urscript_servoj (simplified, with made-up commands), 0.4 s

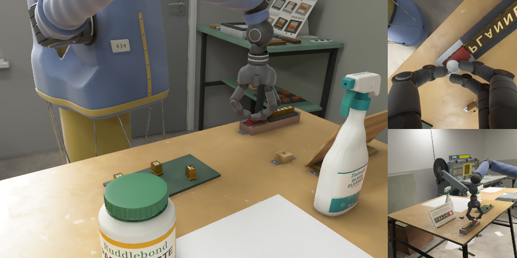R joints 111 13 -102 113 -72 15 159, 617 117 49, 0 6 -100, 84 53 3, 11, tips 0 -21 160, 15 21 161, -15 4 158. Torso joints 588. Base. Camera 1165 -745 456, -62 67 -41, 72 69 2
servoj([1.9433, 0.2213, -1.7872, 1.9688, -1.2522, 0.2675, 2.7668])
rq_move(236)
set_thumb([0.000, -0.021, 0.160])
set_index([0.015, 0.021, 0.161])
set_middle([-0.015, 0.004, 0.158])
set_torso([0.588])
set_base([0.000, 0.000, 0.0000])

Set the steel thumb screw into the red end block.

servoj([1.9806, 0.2217, -1.8253, 1.9803, -1.1965, 0.2805, 2.2094])
rq_move(211)
set_thumb([0.000, -0.028, 0.159])
set_index([0.015, 0.030, 0.160])
set_middle([-0.015, 0.019, 0.159])
set_base([0.000, 0.000, 0.0003])
